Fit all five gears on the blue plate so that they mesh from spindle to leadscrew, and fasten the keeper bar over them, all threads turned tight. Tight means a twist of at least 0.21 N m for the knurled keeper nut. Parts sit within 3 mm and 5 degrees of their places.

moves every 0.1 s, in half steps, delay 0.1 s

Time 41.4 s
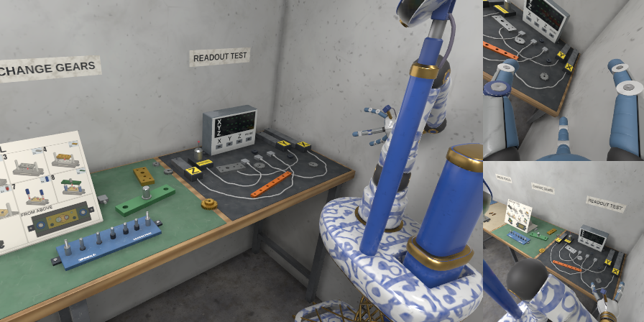C528 R635618561435540565571500571142t500418647i571541647m429541647e631542476

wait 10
Rt500506500i495497500m505497500
Rt500512500i490494500m510494500
Ri490494500m510494500
Rt500509499i491495499m509495499
Rt500506500i491495500m509495500
Rt500506500i490495500m510495500
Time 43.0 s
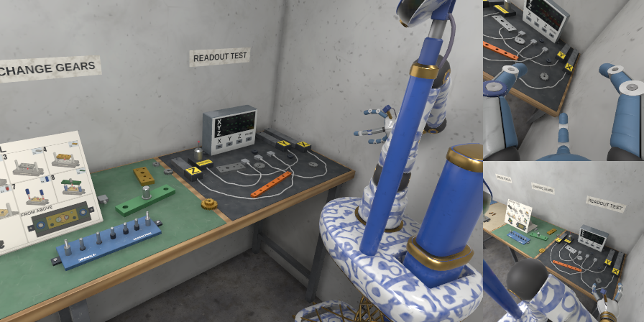C528 R635618561435540565571500571119t500432647i558534647m442534647e631542476

Rt500506500i490494500m510494500
Rt500507500i490494500m510494500
Rt500507500i490494500m510494500
Rt500508500i490494500m510494500
Rt500508500i490494496m510494496
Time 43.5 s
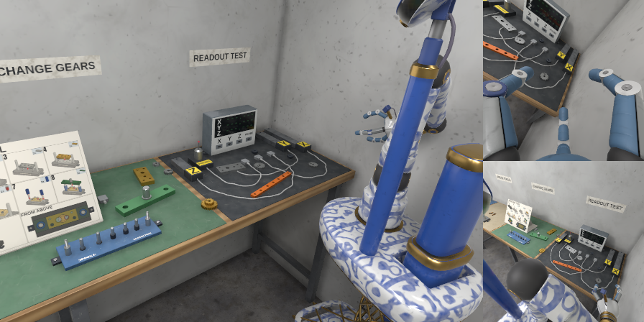C528 R635618561435540565571500571091t500442647i544525647m456525647e631542476

Rt500509500i490494492m510494492
R500496500t500509500i490494488m510494488
R500486500t500509498i496498494m504498494e500486500
R500468500t500511493i496498494m504498494e502468501
R500454500t500512489i497499496m503499496e500456500
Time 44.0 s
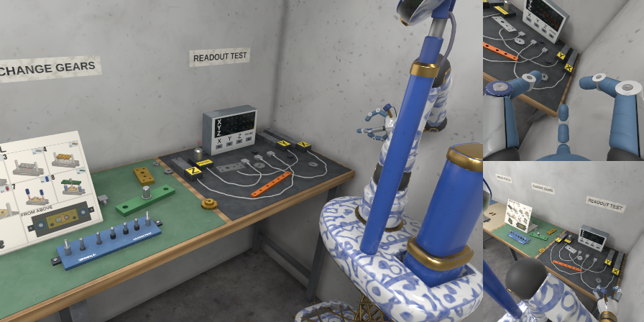C528 R635616561435540565571500571061t500455646i530518637m470518637e630541475

R500448500t500511489i499499499m501499499e497456495
R500448500t500510496i493496496m507496496e497458495
R500456500t500497504i500500499m500500499e500458500
R500470500t500498501i500500499m500500499e505458509
Rt500499497
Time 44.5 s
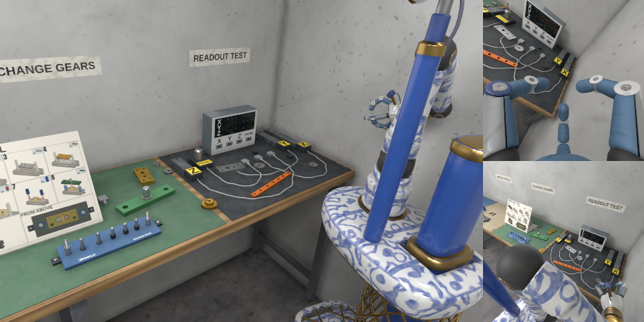C528 R635604561435540565571500571046t500466638i526515632m474515632e630530475

Rt500503494
hold
R500498500501500498500
hold
B500501500
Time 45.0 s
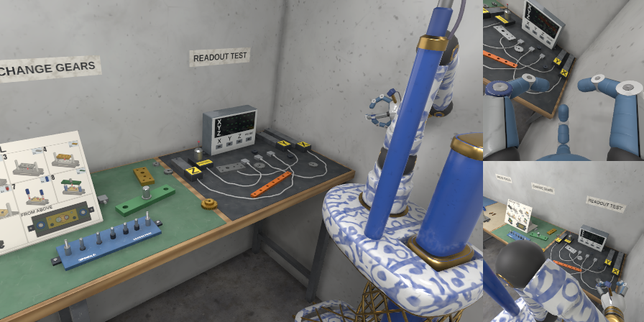C528 R635603561435540565571499571048t500468633i527516633m473516633e630527476

B501505503
B503513507
B504522511
B505531514
B507538518
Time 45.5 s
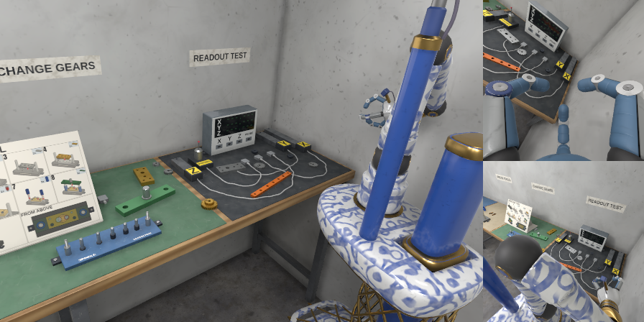C528 R627603560434540564569499572048t500468633i527516633m473516633e625527475

B508544521
B509550524
B509554526
B509557527
B510559528
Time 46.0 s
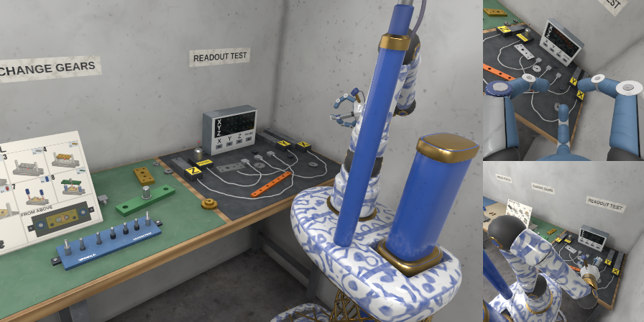C528 R594603553429540558563499578048t500468633i527516633m473516633e601527468

B510559528
B510558528
B509556527
B509553526
B508548523
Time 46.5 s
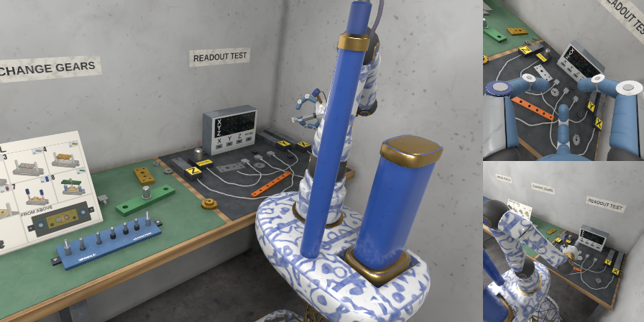C528 R556603541423540550555499584048t500468633i527516633m473516633e572527458

B507542520
B506535517
B505528514
B504520510
B503511505
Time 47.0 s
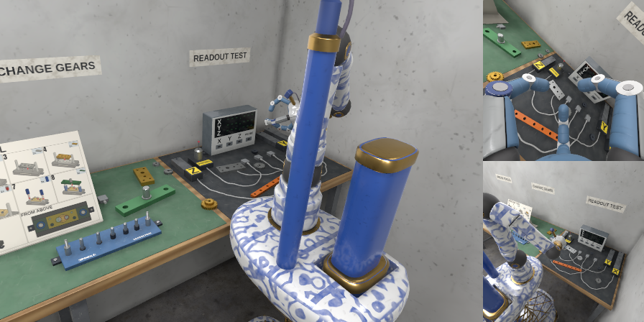C528 R532603532420540545549499587048t500468633i527516633m473516633e552527448

hold
hold
hold
hold
hold
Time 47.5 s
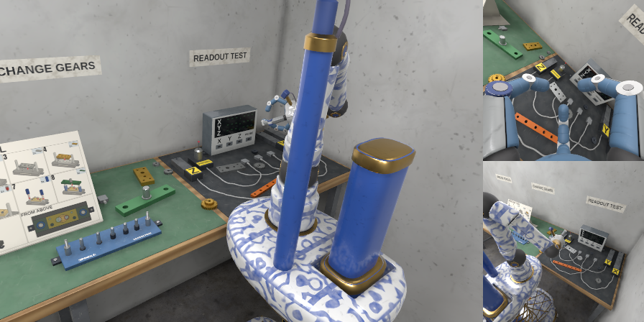C528 R531603531420540545549499587048t500468633i527516633m473516633e549527447

hold
hold
R496506499497498498500
R487520494492490491500
R476540489485478480500
R468562482479466468500
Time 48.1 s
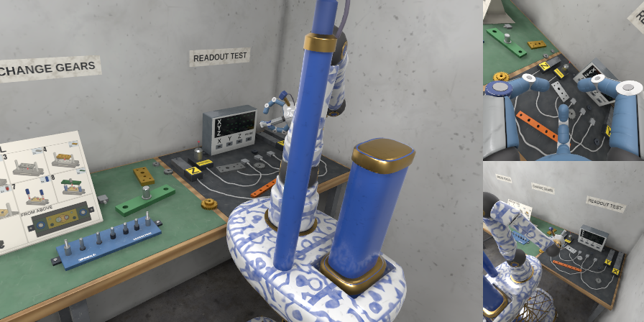C528 R529606530420545539544500590048t500468633i528516633m473516633e549527448

R465578480475454455500
R468588480476444443500
R473590489483438434500
R475584506494434429500
R467572530509430431500
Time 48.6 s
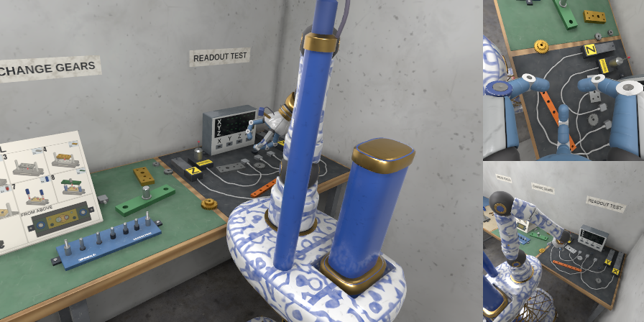C528 R521629525444582494500507600048t500468633i528516633m472516633e549527462

R446556556525426439500e476514573
R415540576540424450500e476518570
R379522586548426464500e469520565
R343504577552430482500e463522557
R319488559551436500500e463522547
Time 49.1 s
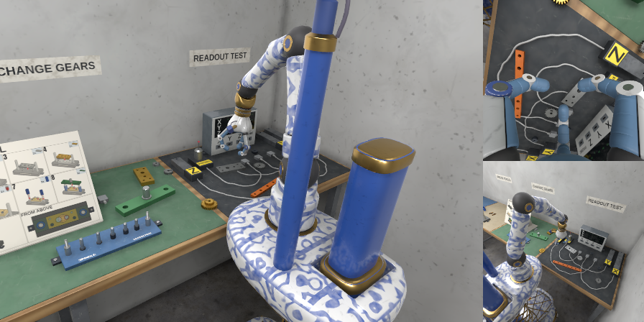C528 R501641542491600501438494578048t500468633i528516633m472516633e542531482

R313478534545444510500e466522537
R324470514538452517500e469520529
R350468499531462519500e476514521
R391472490522474517500e483508515
R438482492511484511500e492504507
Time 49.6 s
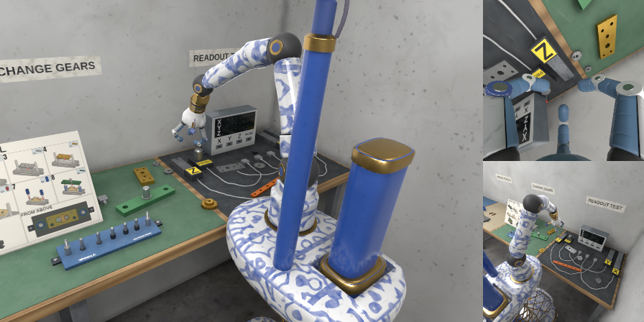C528 R457635549475593527414466538048t500468633i528516633m472516633e533537492

R475492496505492507500e499502502
hold
hold
hold
hold
hold
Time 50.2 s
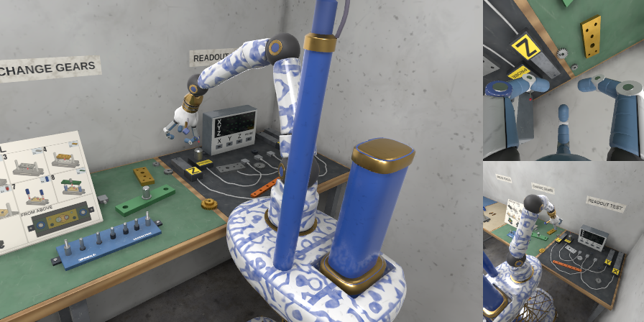C528 R451633548470591529414461532048t500468633i528516633m472516633e532537493

hold
R503500500
hold
R502500501
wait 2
R489512511493500492500
R476530524485500483500
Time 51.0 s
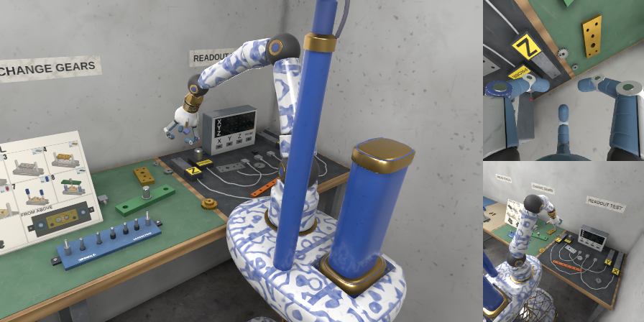C528 R451633548470591529414461532048t500468633i528516633m472516633e532537493

R457554542474500475500
R444570552468500470500
R442586554468500467500
R450592547472500471500
R472582526485500483500
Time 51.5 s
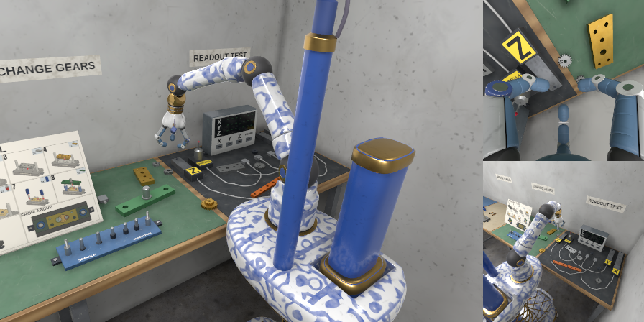C528 R441648558492599507408490538048t500468633i528516633m472516633e514562514

R490564510497500495500
R500532503
hold
hold
hold
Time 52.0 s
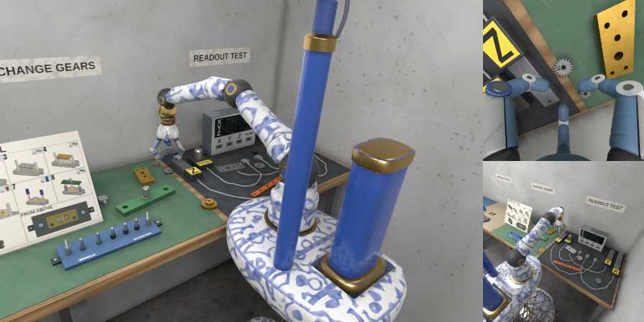C528 R438662561500600500408500538048t500468633i528516633m472516633e504577518

hold
hold
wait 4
R497500500
hold
R500500500
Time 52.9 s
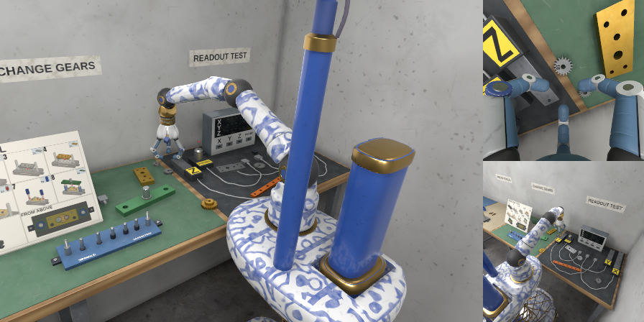C528 R438662561500600500408500538048t500468633i528516633m472516633e504577518

hold
R501500498500502500500
R501514493498506499500
R502532484498510499500
R502546478498512499500
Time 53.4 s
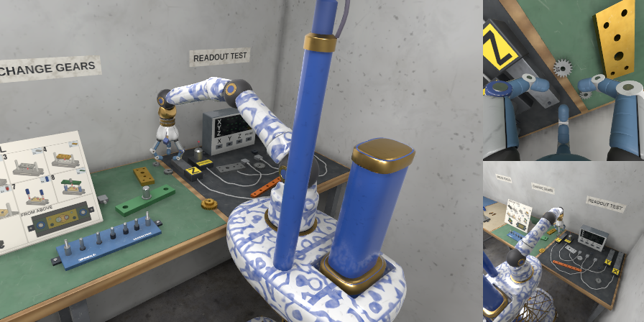C528 R438664560500600500409500541048t500468633i528516633m472516633e504577518

R503550477498512499500
R501546483500510500500
R500540490
R501534496500502500500
R501530498
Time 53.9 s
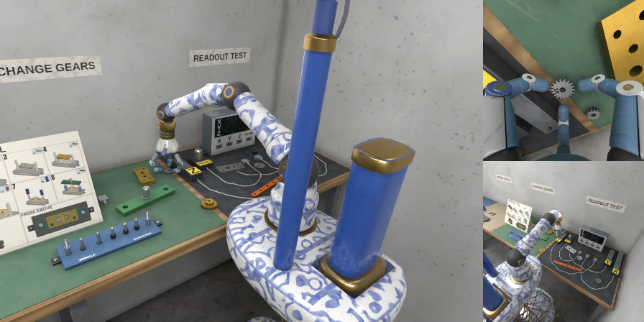C528 R438676556501600499412501548048t500468633i528516633m472516633e502579518

R500518500
Re503508505
hold
hold
Rt500502500i498499501m502499500
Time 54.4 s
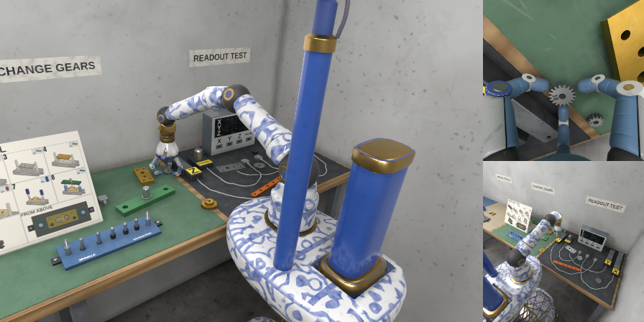C528 R438678556500600499412501548047t500468633i527516632m472516633e502582519

Rt500504500i496498501m504498500
Rm504497500
Ri497498501m505497500
Ri497498501m505497500
Rt500506499i497498501m505497500
Rt500507499i497498501m505497500
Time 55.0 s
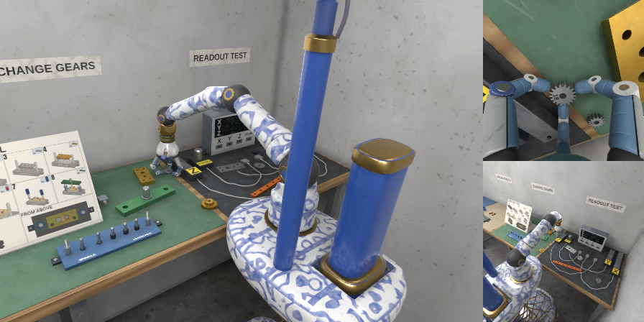C528 R438678556500600499412501548038t500470634i523513631m478512633e502582519

Ri501501501m500500499
Rt500504497i496498499m505497497
Rt500507495i491495495m510495493
Rt500510493i487492493m514492491
Ri488493494m512493492
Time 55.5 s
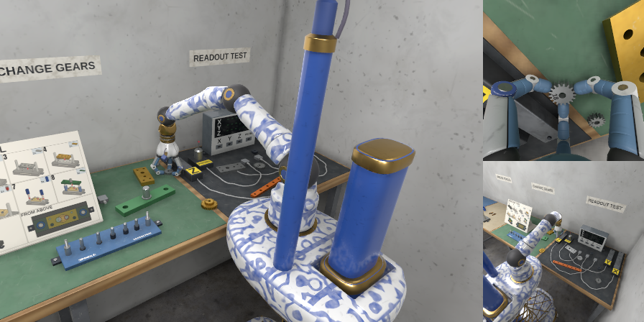C528 R438679556501600499412501548033t500472633i521513631m482511632e502582519

R498496499i490493495m510494494
R498476499t500510495
R498452499
R498428493502498501500i491492495m509494495
R497414485503496505500t500509496i492492495m508494496
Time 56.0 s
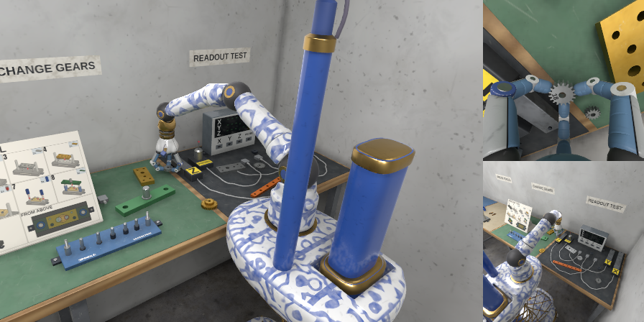C528 R438673556501600499412501548032t500473633i520514631m483511631e503580519

R489412456510488516500t500510495i491491494m509494495
R481416427517482526500
R476420407524476531500
R475426402527474534500m508493495
R474434403527476534500e544412425
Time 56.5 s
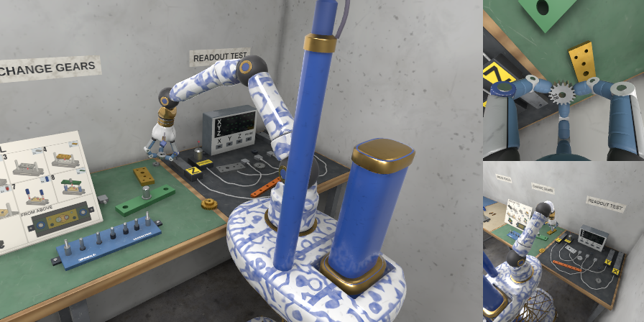C528 R433651541480597513408477533032t500473633i520513631m483511631e513556508

R477442413525478530500
R482458435518484522500
R488472457512490514500t500507496i495493496m504496497
R493486479505494507500
hold
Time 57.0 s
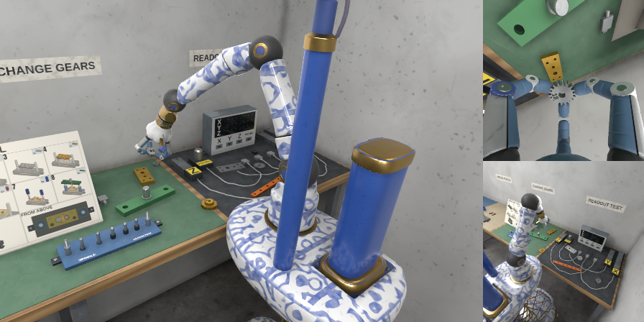C528 R427639524458587525412454513032t500472633i521513631m483511631e520540490

Rt500508496m504496498
hold
hold
B497502500
B493507500
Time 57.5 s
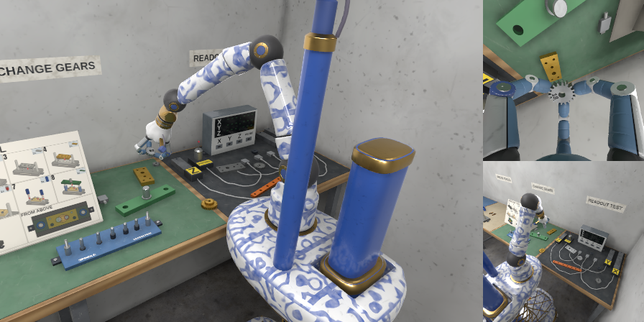C528 R427639523457587524412454512033t500472633i521512631m483511632e520539490

B487512500
B482517500
B478521500
Rt500509496i493492496m505495497 B474524500
Rt500510495i492491495m506494496 B471527500
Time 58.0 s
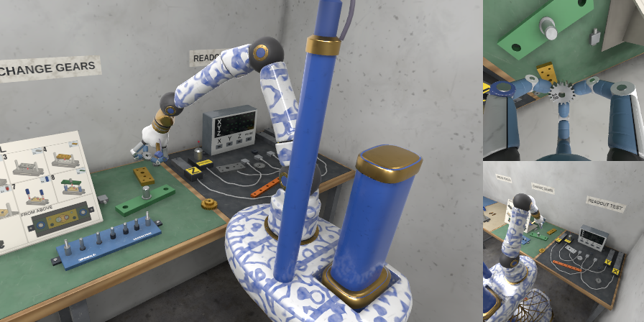C528 R426639512457587524412454512033t500472633i521512631m483511632e519539480

Rt500511494i491490493m508493495 B468530500
Rm507493495 B466531499
B465532499
Ri491491494 B466532500
B467531500
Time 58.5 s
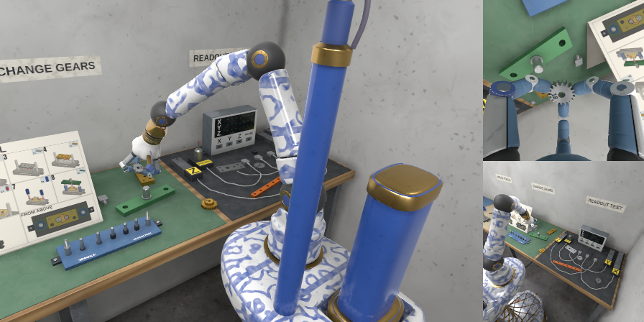C528 R424639489457587524412454513032t500472633i521512630m483510631e517539458

B468529500
B471527500
B475524500
B479520500
B483515500
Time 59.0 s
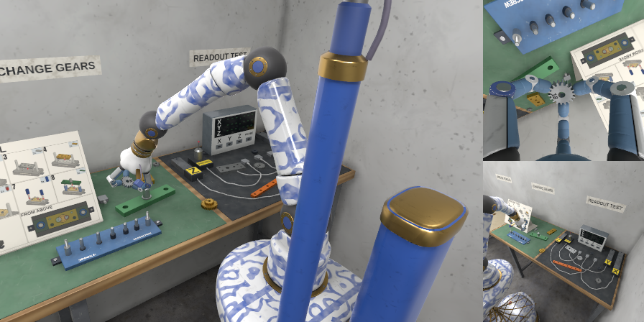C528 R422639468457587525412454513032t500472633i521512630m483510631e515539436

Rm506494496 B488511500
B494506500
hold
hold
hold
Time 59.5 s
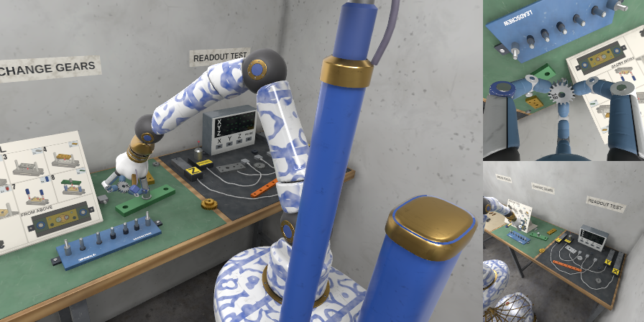C528 R421639462457587525412454513032t500472633i521512630m483510632e514539429

hold
R492504491499496494500
R482510481499494489500
R464516464494488478500
R450522448491482470500
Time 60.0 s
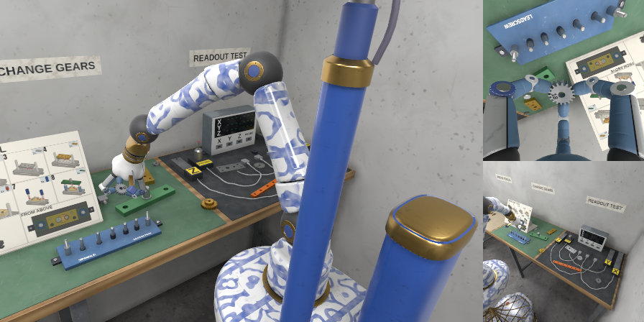C528 R419640460462590523409459510032t500472633i521512630m483510632e512541430

R436530432487478462500
R428534423484474459500i492490494m505494497
R430534424482474461500
R441530439485478468500
R459520455489484476500
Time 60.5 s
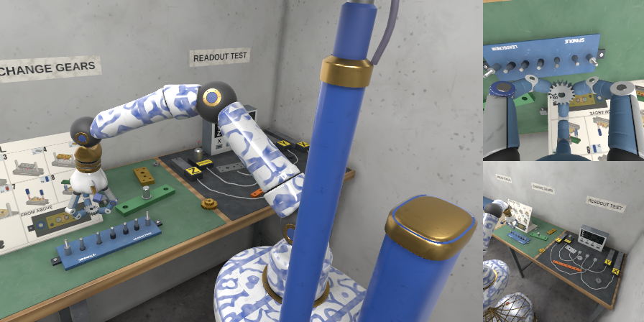C528 R403649442492600505401492493032t500472633i521512630m483510632e489560435

R475512470491490485500
R488504486
hold
hold
hold
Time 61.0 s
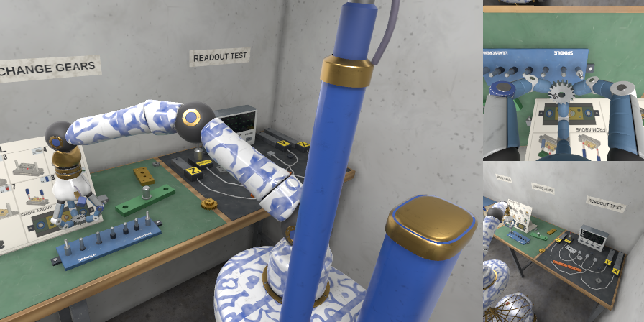C528 R398651436501600499401501487032t500472633i521512630m483510632e478571432

hold
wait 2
R497518500502500497500
R494536501505502497500
R494548501505502497500
R496548502504500498500
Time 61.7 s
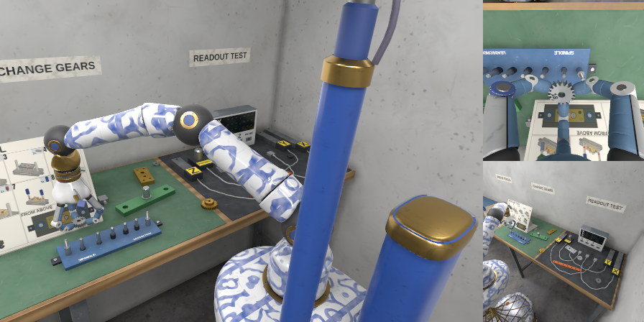C528 R398655436502600501401502487032t500472633i521512630m483510632e476573431

R497544500503500500500
R499538502t500508496i495493497m500496499
R500532500
R501532498
R501532498t500509495m502496498
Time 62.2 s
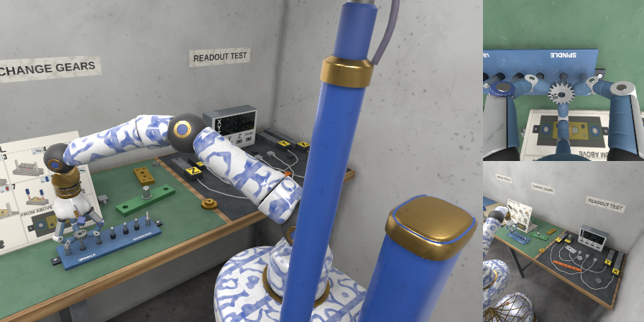C528 R397666437503600503401503488033t500471633i521512631m481510632e473578431

R499532502t500510495i493492496m504497498
R499530502i494493496m504498498e494522508
R499530502
R499518502i491492494m506497497
Rt500511495i490491493m507497496
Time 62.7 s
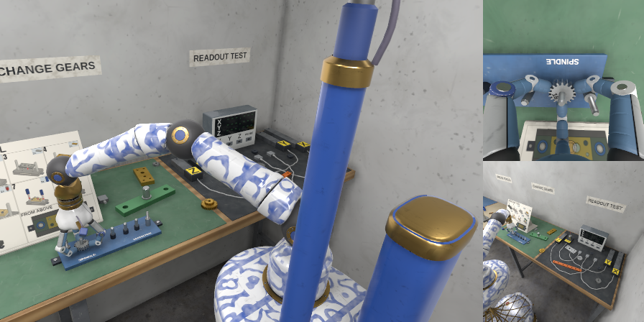C528 R398674437503600503401503488033t500472632i523511632m481508632e472583432

Ri489491493m508497496
Rm507497496
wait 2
Rt500505498i494495497m503498499
Rt500500499i499500500m501500500
Rt500499500i501500500m499501500
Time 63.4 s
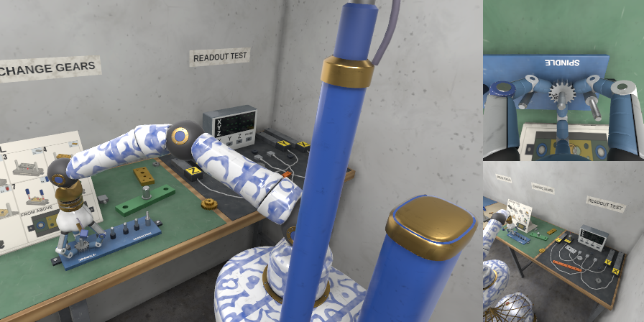C528 R397675437503600503401503488033t500472632i523511631m482508632e472583432

Rt500499500i501501500m499501500
Rt500499500i501501500m498501500
Rt500498500i502502500m497502500
R500494500t500495501i504504502m492506500
R500476500t500496502i505506503
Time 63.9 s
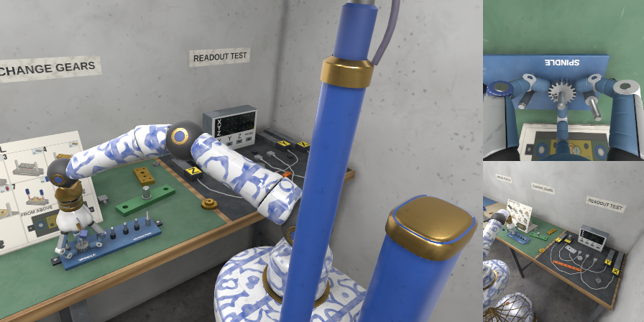C528 R397675437503600503401503488039t500469633i526512632m479510632e472583432

R500452500t500499500i504506503m494505500
R500432500t500502499i503506503
R502418501i501505502
R513410513504500508500i499500499m500501500
R528408529510500520500i497497497
